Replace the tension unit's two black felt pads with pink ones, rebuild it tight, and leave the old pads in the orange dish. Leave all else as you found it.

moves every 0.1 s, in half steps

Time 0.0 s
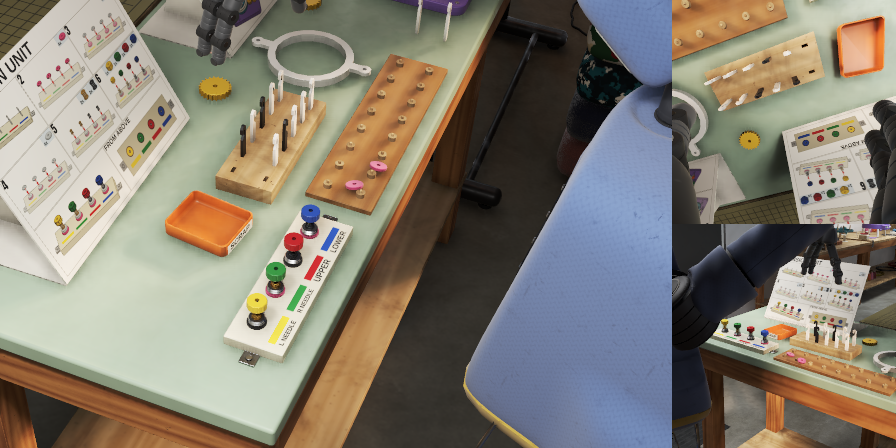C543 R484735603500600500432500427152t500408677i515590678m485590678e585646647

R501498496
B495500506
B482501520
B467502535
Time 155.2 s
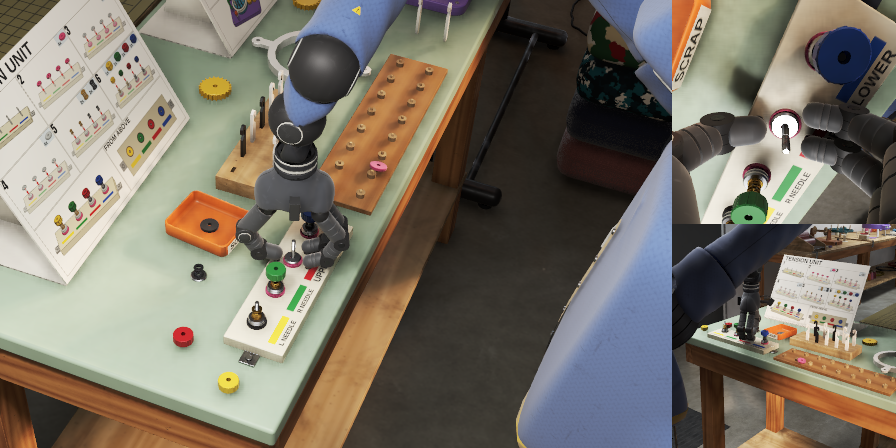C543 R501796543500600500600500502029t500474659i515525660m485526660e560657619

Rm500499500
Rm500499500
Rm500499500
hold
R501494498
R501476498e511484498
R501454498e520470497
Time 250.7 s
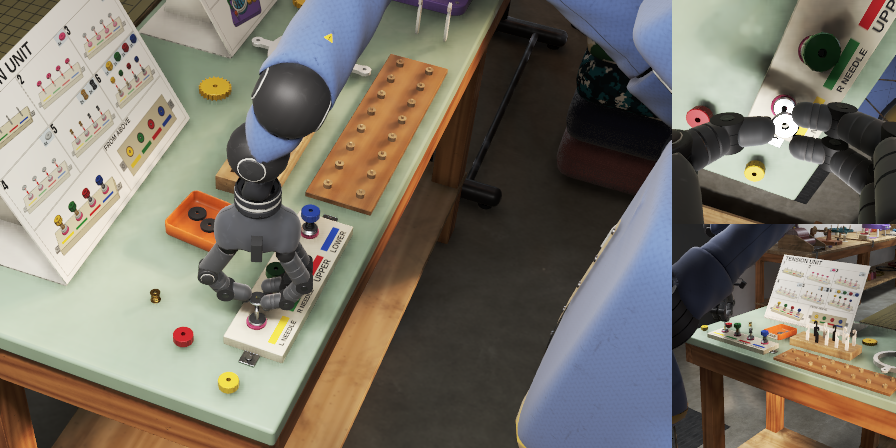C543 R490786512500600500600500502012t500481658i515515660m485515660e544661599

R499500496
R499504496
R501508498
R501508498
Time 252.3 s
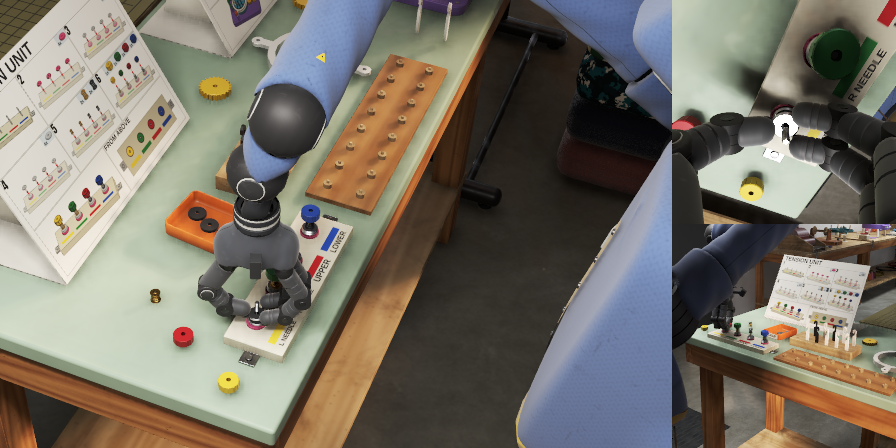C543 R489794512500600500600500502012t500481658i515515660m485515660e541665599

R501508498
R501504498
hold
hold
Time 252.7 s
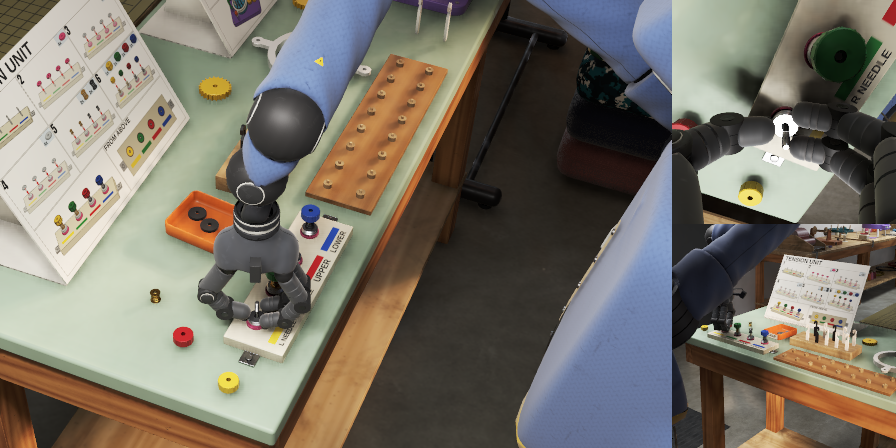C543 R489795512500600500600500502012t500481658i515515660m485515660e541666599

Rt500504499i500497499m500497499
Rt500501500i500499500m500499500
Rt500499500i500501500m500501500
Rt500498500i500502500m500502500
hold
Ri500502500m500502500
hold
Ri500501500m500501500
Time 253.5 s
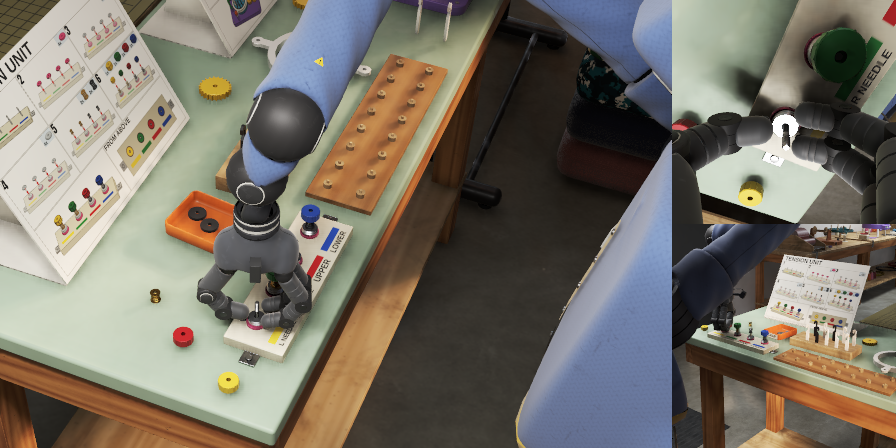C543 R489795512500600500600500502016t500479659i515518660m485518660e541666599

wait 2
R501494496t500501500
R501478496
R501460498
R501444498
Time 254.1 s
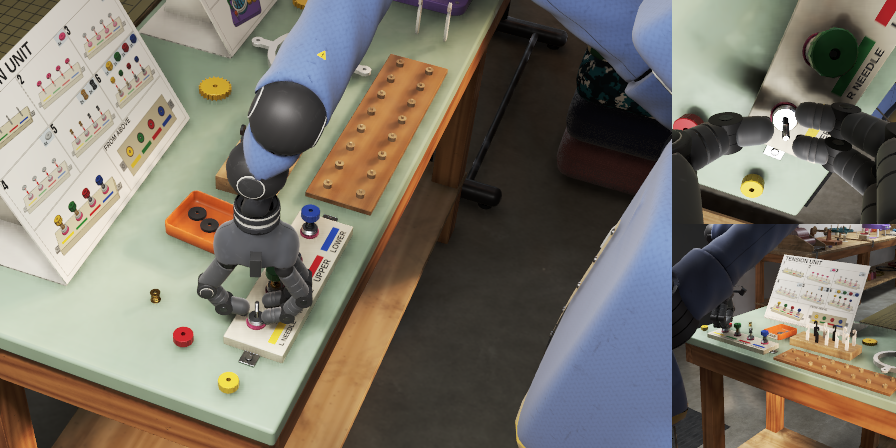C543 R489791512500600500600500502016t500480659i515518660m485518660e542664599

R498438499
R481442506
R457454512e508478490
R431472522501498498500e498488482
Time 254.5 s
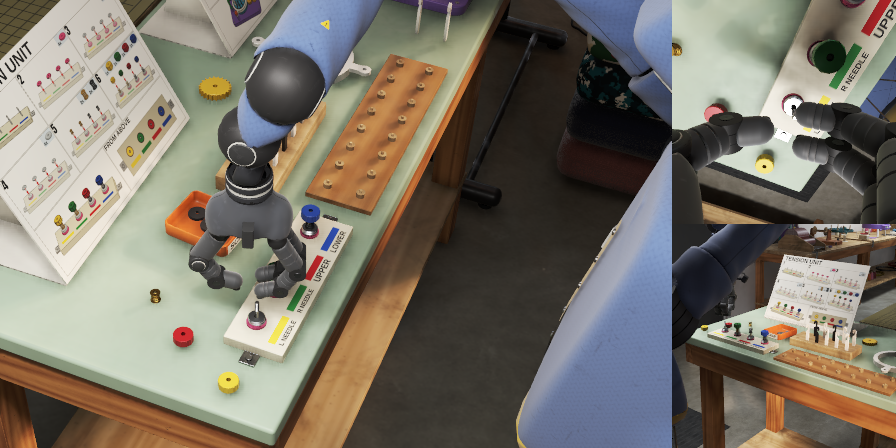C543 R487781513500600500600500502016t500480659i515518660m485518660e546658598

R410488527e485502476
R399502532e478516473
R399510532e472522471
R411524530501500503500e470530472
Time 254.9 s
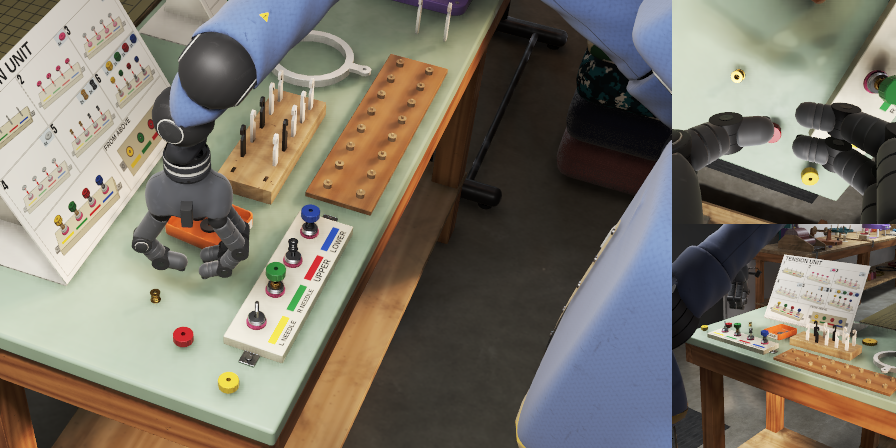C543 R465779520501600500600499503016t500480659i515518660m485518660e542660592

R424534524
R447534517
R469528510
R486516504
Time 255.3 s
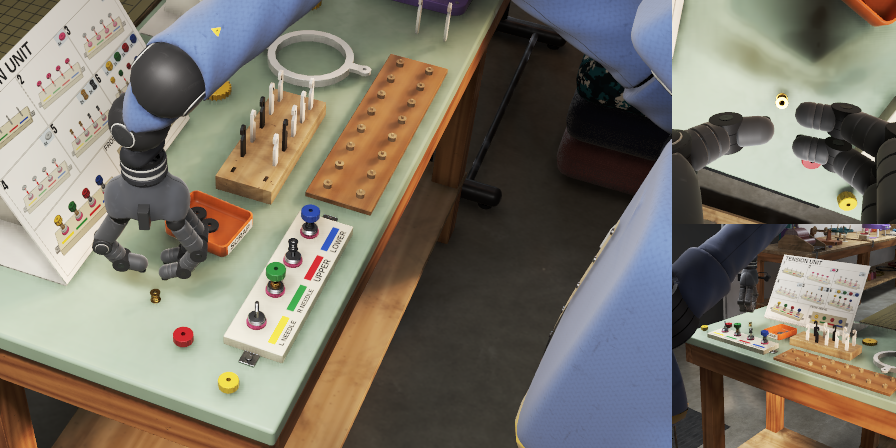C543 R453786525501600500600499503016t500480659i515518660m485518660e536666588

hold
hold
hold
hold
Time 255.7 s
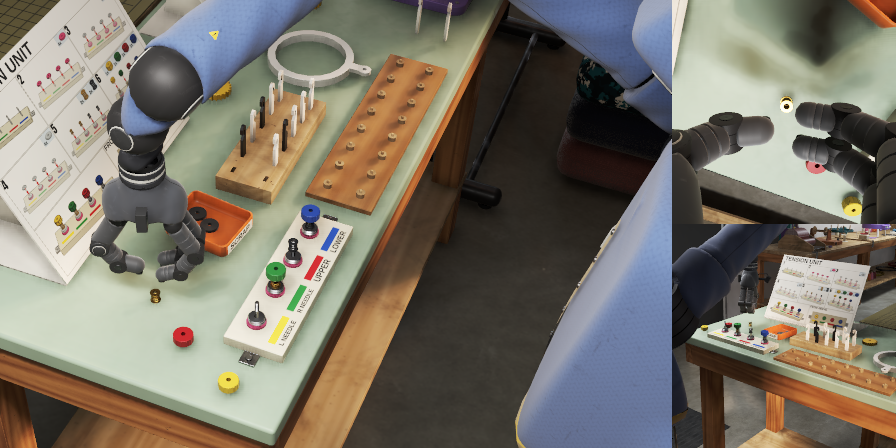C543 R452787525500600500600500503016t500480659i515518660m485518660e536666588

R501518498
R503538499
R503554499500498500500
R501556498
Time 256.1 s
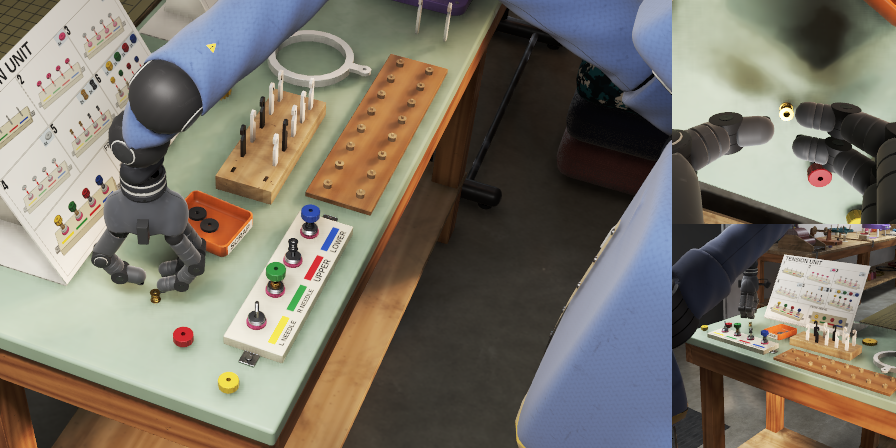C543 R452794525500600500600500503016t500480659i515518660m485518660e534670589

R501548496
R503534497
R503514499
hold
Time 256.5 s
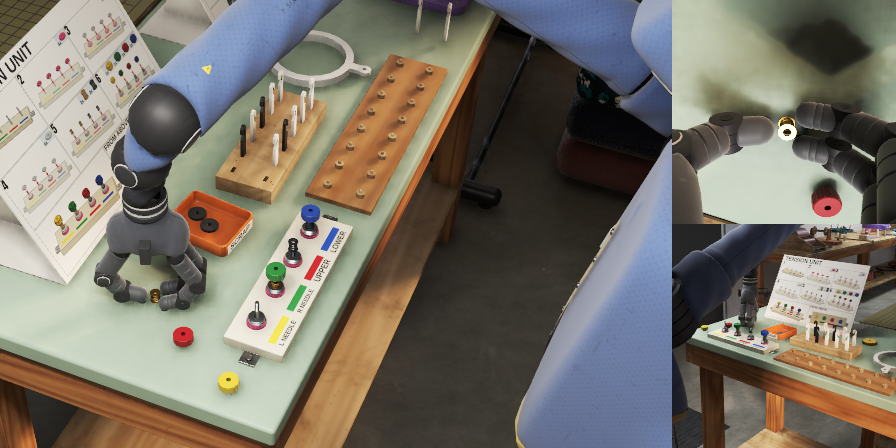C543 R452802525500600500600500504016t500480659i515518660m485518660e532675589

R501498498
hold
hold
R501500498
R501504498
hold
Rt500499500
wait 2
R501500498
R501496498
Rt500499501m500501501
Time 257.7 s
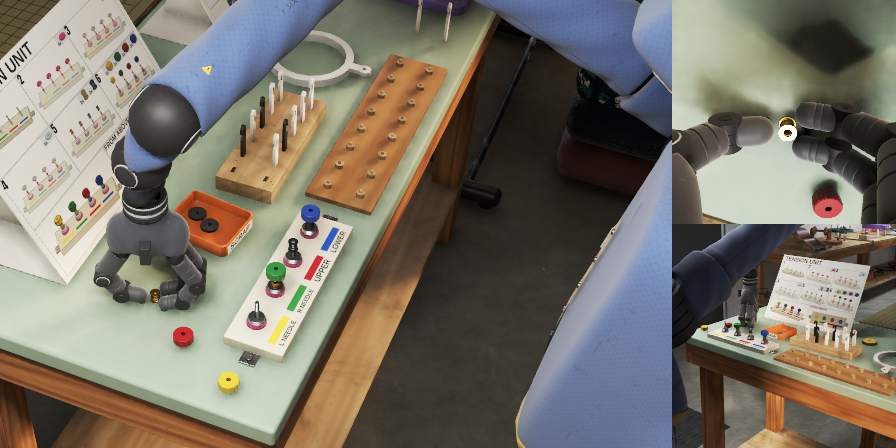C543 R452802525500600500600500504016t500480658i515518660m485518660e532675589

Ri500501500
Rt500501500
Rt500501500
Rt500504500i500496500m500495500
Rt500505500i500495500
Ri500495500m500494500
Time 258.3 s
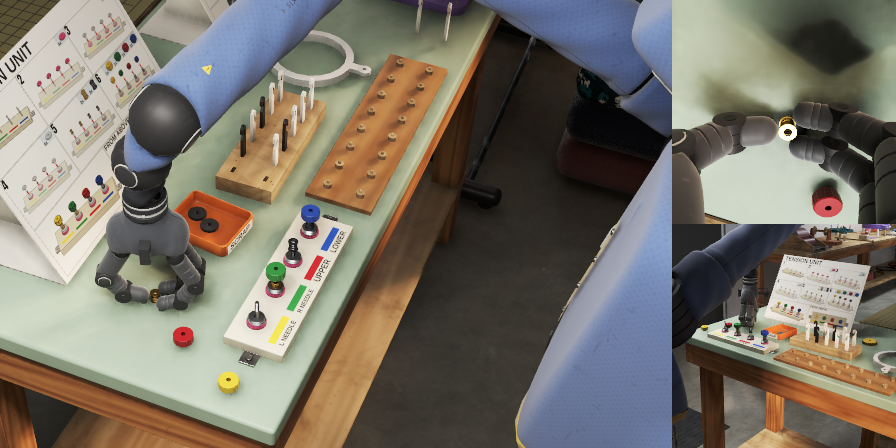C543 R452802525500600500600500504009t500484659i515515660m485515660e532675589

Rt500504500i500495500m500494500
Rt500503500i500495500m500494500
Rt500504500i500495500m500494500
Rt500499500i500499500m500499500
